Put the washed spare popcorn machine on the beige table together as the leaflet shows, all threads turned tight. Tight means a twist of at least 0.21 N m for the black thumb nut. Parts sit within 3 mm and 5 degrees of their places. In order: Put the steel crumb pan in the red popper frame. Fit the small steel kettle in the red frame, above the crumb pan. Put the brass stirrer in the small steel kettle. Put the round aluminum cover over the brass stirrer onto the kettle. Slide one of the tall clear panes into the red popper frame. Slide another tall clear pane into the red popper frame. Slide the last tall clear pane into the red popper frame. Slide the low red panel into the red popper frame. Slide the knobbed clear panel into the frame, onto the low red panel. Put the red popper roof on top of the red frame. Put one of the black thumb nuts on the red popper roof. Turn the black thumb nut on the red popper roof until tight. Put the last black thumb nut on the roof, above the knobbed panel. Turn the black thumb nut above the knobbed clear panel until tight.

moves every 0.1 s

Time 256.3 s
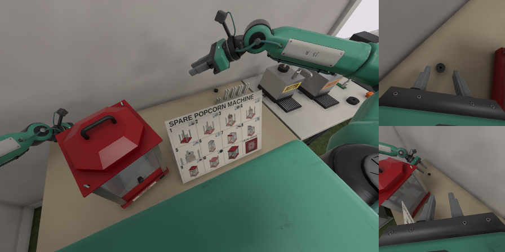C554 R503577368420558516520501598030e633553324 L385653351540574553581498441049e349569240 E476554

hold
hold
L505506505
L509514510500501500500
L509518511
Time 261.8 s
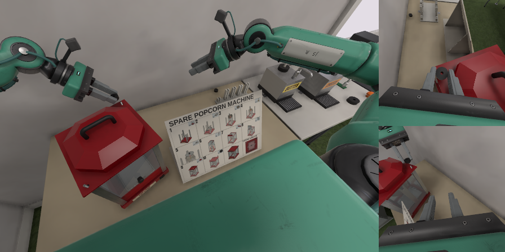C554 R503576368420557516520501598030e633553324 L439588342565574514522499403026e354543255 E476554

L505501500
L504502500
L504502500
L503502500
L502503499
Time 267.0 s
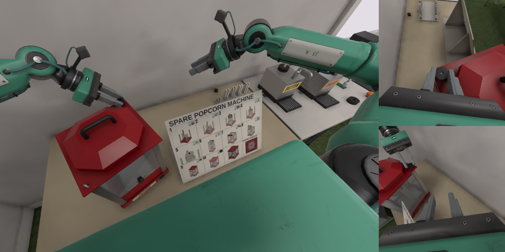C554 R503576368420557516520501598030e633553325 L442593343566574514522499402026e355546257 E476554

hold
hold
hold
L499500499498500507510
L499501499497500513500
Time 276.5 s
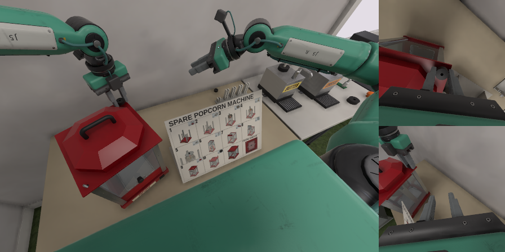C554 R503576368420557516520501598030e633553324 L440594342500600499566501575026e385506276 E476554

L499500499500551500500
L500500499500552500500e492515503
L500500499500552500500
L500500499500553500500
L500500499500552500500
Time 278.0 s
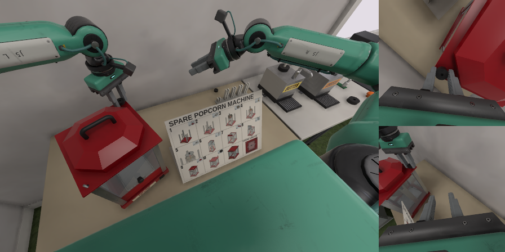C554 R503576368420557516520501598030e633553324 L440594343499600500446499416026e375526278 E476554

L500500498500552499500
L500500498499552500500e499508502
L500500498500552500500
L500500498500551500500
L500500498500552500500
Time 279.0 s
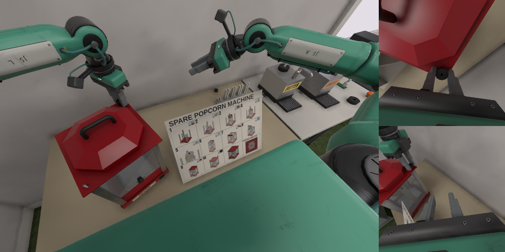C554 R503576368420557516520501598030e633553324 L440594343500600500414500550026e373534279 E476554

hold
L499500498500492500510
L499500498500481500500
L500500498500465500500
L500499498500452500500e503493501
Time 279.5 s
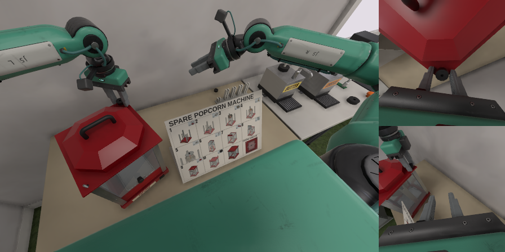C554 R503576368420557516520501598030e633553324 L440595343500600500403500524036e373533278 E476554

L499499499500447500500
L499499499500446500500
L499499499500446500500e503491500
L500499499500446500500
L500499499500446500500
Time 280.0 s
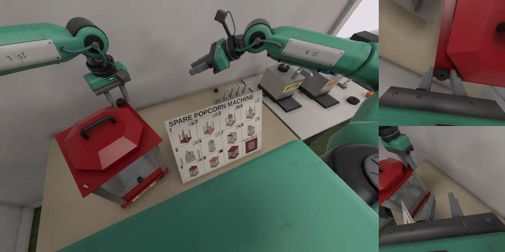C554 R503576368420557516520501598030e633553324 L440595343500600499434499424036e375528278 E476554

L500499498500446500500e504490500
L499499498501446500500
L500499499501445500500
L500499499500446500500
L500499499500446500500e505490500
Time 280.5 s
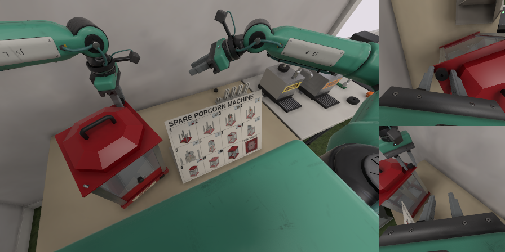C554 R503576368420557516520501598030e633553324 L441595343500600499529499404036e376523278 E476554

L499499498500446500500
L499499498500446500500
L499499498500446500500e506488500
L499499499501445500500
L500499499501446500500
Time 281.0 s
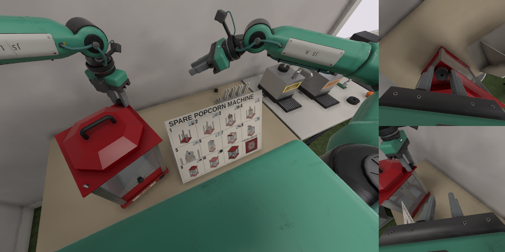C554 R503576368420557516520501598030e633553324 L440595343500600499594500465036e379516277 E476554

L500499499500446500500e508487500
L500498499500446500500
L500499499500446500500
L499499498500446500500
L499499498500446500500e512484500
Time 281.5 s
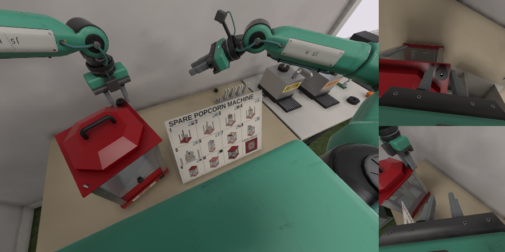C554 R503576368420557516520501598030e633553324 L440595343500600499573500569036e383509276 E476554

L500499498500446500500
L500499499500446500500
L500499499500445500500
L499499499500448500500
L499499498500460500500
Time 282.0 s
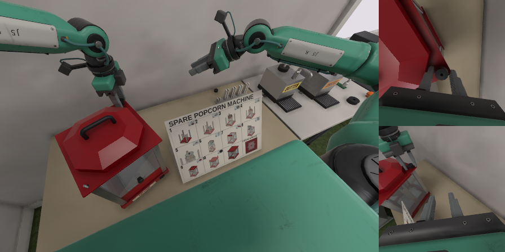C554 R503576368420557516520501598030e633553324 L440595343500600499484501599036e390500275 E476554

L500499498500475500464
L500499498500496500500
L499499499500515500500
L499499499500534500500e493511503
L499499499500548500500
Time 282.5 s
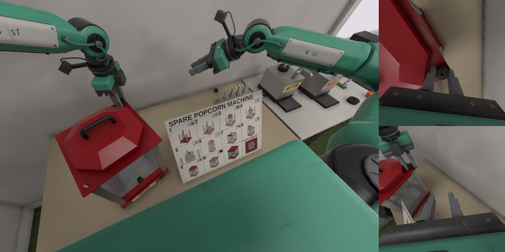C554 R503576368420557516520501598030e633553324 L440595343500600499505501600026e390500275 E476554

L499499499500554500500
L499499499500556500500
L499499499500556499500
L500500499500555499500
L500500499501556500500e492516503
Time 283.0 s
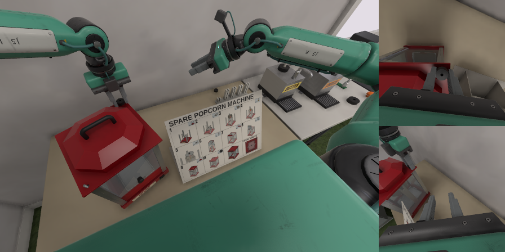C554 R503576368420557516520501598030e633553324 L440595343500600499589501547025e383510276 E476554

L500500499501556500500
L500500499500556500500
L500500499500556499500
L500500499500556499500e494514502
L500500499500556500500
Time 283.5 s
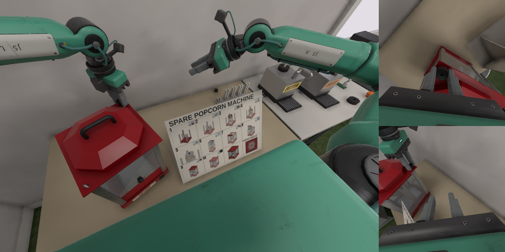C554 R503576368420557516520501598030e633553324 L440595343500600499590500456025e379517277 E476554

L500500499500556500500
L500500499500556499500
L500500499500556499500e496513502
L500500499500556500500
L500500498500556500500
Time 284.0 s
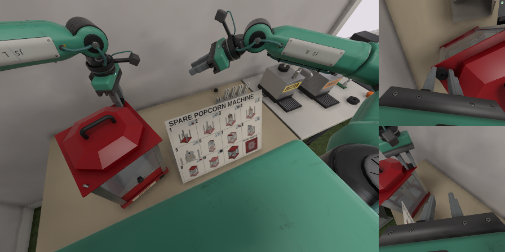C554 R503576368420557516520501598030e633553324 L440595343499600500507500400025e376524278 E476554

L500500498500556500500
L500500498499556500500e498509502
L500500498499556500500
L500500498499556500500
L500500498499556500500
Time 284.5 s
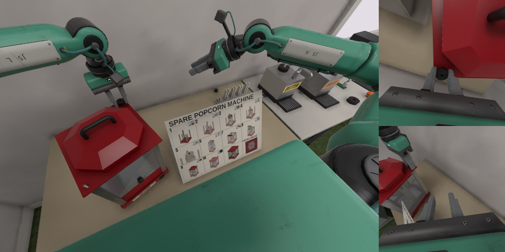C554 R503576368420557516520501598030e633553324 L440595343500600500417500444025e374530278 E476554

L500500498499555500500e499509502
L500500498499556500500
L500500498499556500500
L500500498499552500500e500508502
L500500498500533500500
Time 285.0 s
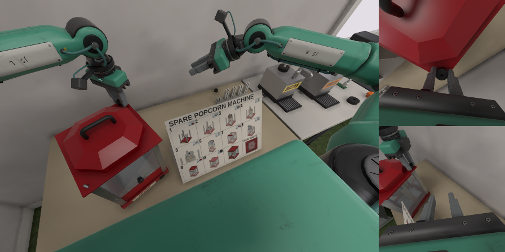C554 R503576368420557516520501598030e633553324 L440595343500600500411500546025e373534279 E476554

L500500498500512500500
hold
hold
L500500498500491500511
L500500498500481500500
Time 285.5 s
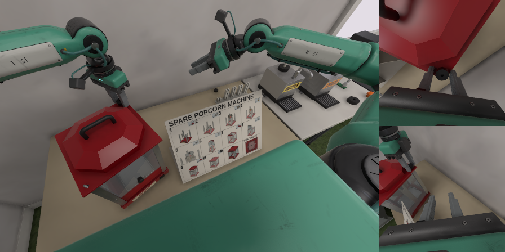C554 R503576368420557516520501598030e633553324 L440595343500600500410500543036e373534279 E476554

L499500498500466500500
L499499499500453500500e502493500
L499499499500447500500
L500499499500446500500
L499499498500445500500e503491500
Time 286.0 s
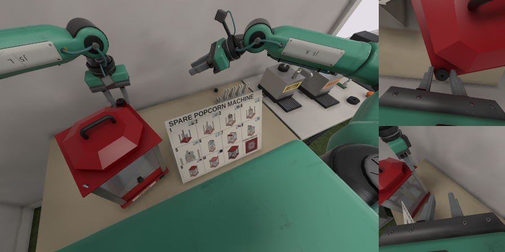C554 R503576368420557516520501598030e633553324 L440595343500600499406500466036e374531278 E476554

L499499499500445500500
L500499499500446500500
L500499499500446500500
L500498498501446500500e504490500
L500499498500445500500
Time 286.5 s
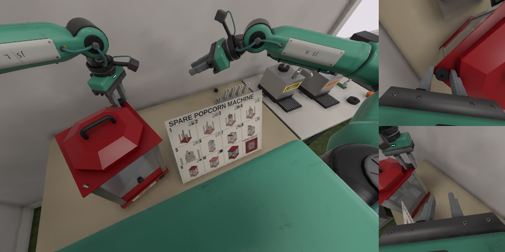C554 R503576368420557516520501598030e633553324 L440595342500600499489499401036e375526278 E476554

L500499498500446500500
L499500499500445500500e505489500
L499499499501446500500
L499498499501446500500
L500499498500446500500
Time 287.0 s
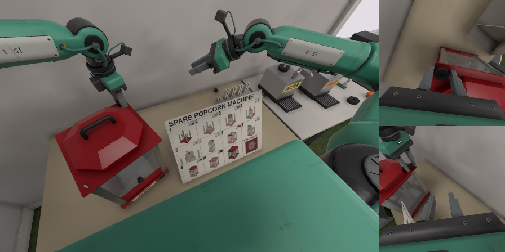C554 R503576368420557516520501598030e633553324 L440595343500600499579500438036e377520277 E476554

L500499498500445500500e507487500
L499499499500445500500
L499499499500446500500
L500499499500446500500e509486500
L500499498500446500500
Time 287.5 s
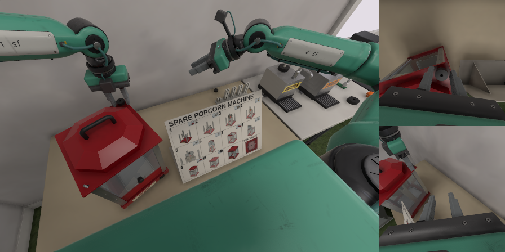C554 R503576368420557516520501598030e633553324 L440595343500600499594500535036e381513277 E476554

L500499498500445500500
L500499499500446500500
L499499499500446500500
L499499499500446500500e514483500
L499499498500446501500
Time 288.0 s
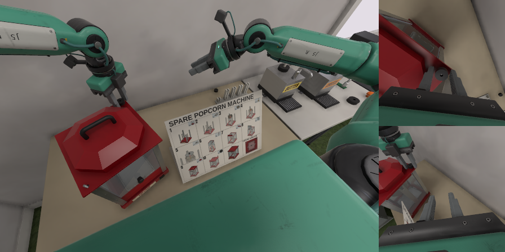C554 R503576368420557516520501598030e633553324 L440595343500600499520501598036e387504276 E476554

L500499498500448501500
L500499498500460500500
L499499499501476500464
L499499499500496500500
L499499499500514500500
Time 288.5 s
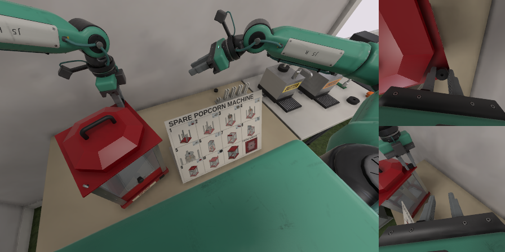C554 R503576368420557516520501598030e633553324 L440595343499600499473501596025e391499275 E476554

L500499499500533500500
L499499499500547500500
L499499499500553499500
L499499499500554499500
L499499499500554500500
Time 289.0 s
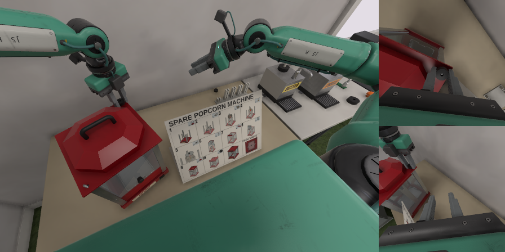C554 R503576368420557516520501598030e633553324 L440595342500600499551501586025e385507276 E476554

L500499499500554500500e492516503
L500499499500553500500
L500499499500553500500
L500499499500554500500
L500499499500554500500e494514503
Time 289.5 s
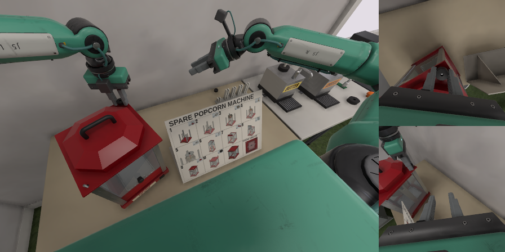C554 R503576368420557516520501598030e633553324 L440595342500600500600500493025e380515277 E476554

L500499499500553500500
L500500499500554500500
L500500499500553500500
L500500499500551500500e498511503
L500500499500540500500
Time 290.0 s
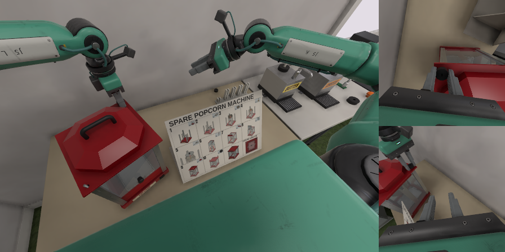C554 R503576368420558516520501598030e633553324 L440595343500600499558499418025e377522277 E476554

L500500499500526500500
L500500499500513500500
hold
hold
L500500499500523500500
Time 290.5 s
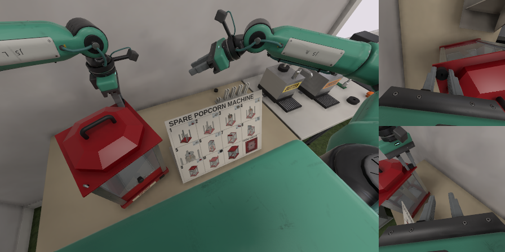C554 R503576368420557516520501598030e633553324 L440595343500600499532499405025e376523278 E476554

L500500499500543500500
L500500499500532500500
hold
hold
L500500498500501500500
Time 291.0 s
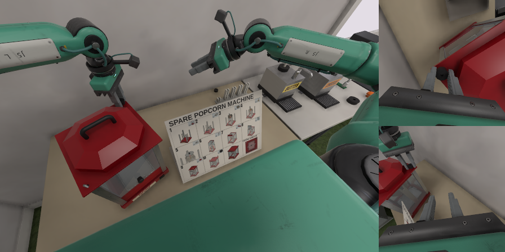C554 R503576368420557516520501598030e633553324 L440595343500600499496499400025e375526278 E476554

L500500498500503500500
L500500498500514500500e501500501
L500500498500524500500
L501500498500519500500
hold
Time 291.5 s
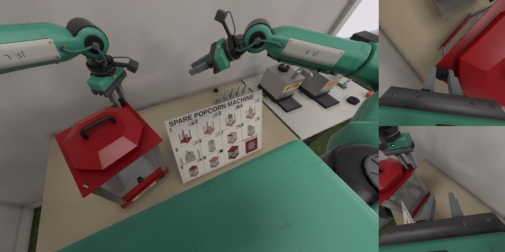C554 R503576368420557516520501598030e633553324 L440595343499600499473499404025e375526278 E476554

hold
L500500498500502499515
hold
hold
hold
hold
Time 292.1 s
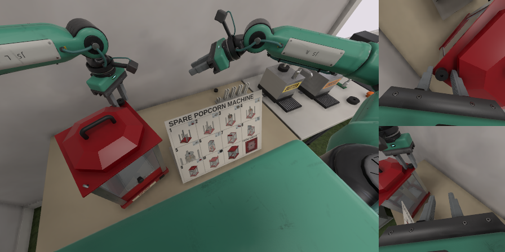C554 R503576368420557516520501598030e633553324 L440595342500600499471499404040e375527278 E476554

hold
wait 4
L500490498
L500480497
L500472498
L499469498
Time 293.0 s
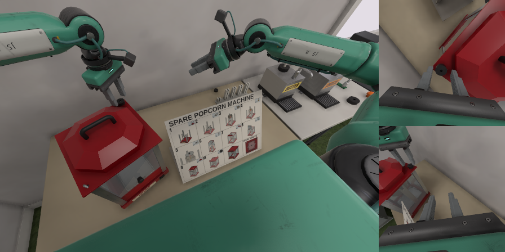C554 R503576368420557516520501598030e633553324 L440588342500600499471499404040e375524277 E476554

L499465499
L499462499
L500460498e506481496
L500463498
L500476498
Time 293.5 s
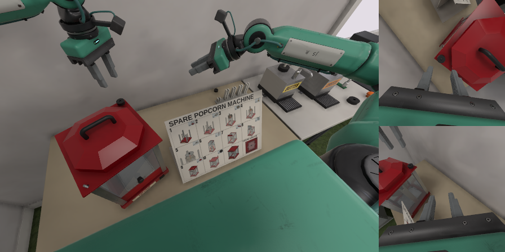C554 R503576368420557516520501598030e633553324 L440571342500600499471499404040e377515274 E476554

hold
L499499499
hold
B500500501
B497496508
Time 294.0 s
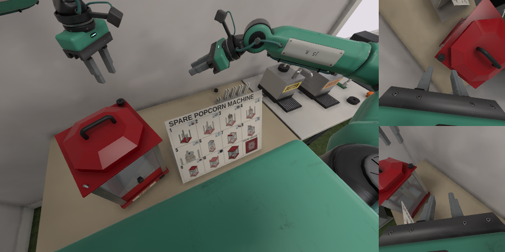C554 R503576368420557516520501598030e633553324 L440567342500600499471499404040e377514274 E476554

B492489521
B486481536
B481475550
B477470560
B475466567
